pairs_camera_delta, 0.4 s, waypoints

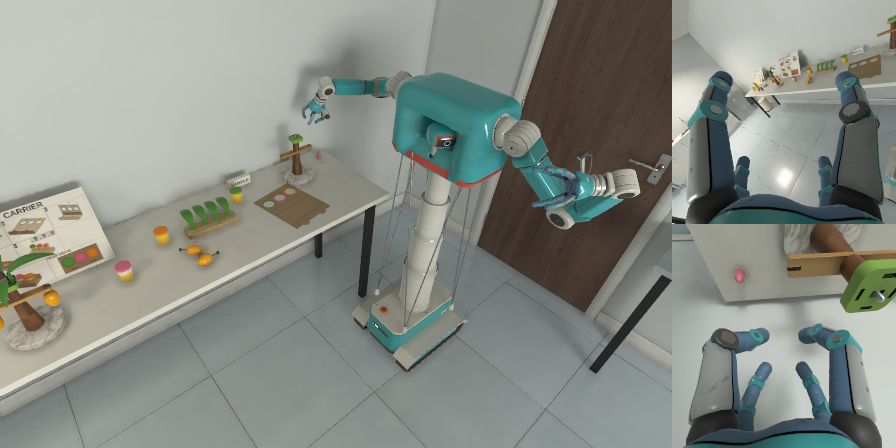R -128 -529 2028, -39 50 77, -91 -36 -22, 45, tips 0 -30 122, 29 0 122, 0 29 123, -29 0 122. L 592 -105 1155, -99 3 14, 7 -78 62, 126, tips 0 73 123, 73 0 123, 0 -73 123, -73 0 123. Base. Camera 1163, 2 -77 -64

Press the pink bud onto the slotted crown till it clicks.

R: position x=+28 y=+14 z=+64 rotation rx=-10.9 ry=+14.9 rz=+28.9 grip=+1 thumb thumb_x=+0 thumb_y=+0 thumb_z=+1 index index_x=+1 index_y=+0 index_z=+1 middle middle_x=+0 middle_y=+1 middle_z=+1 ring ring_x=+0 ring_y=+0 ring_z=+1 | L: position x=+0 y=+0 z=+0 rotation rx=+0.0 ry=-0.5 rz=-0.5 | base forward=+0 left=+0 turn_left=-0.1
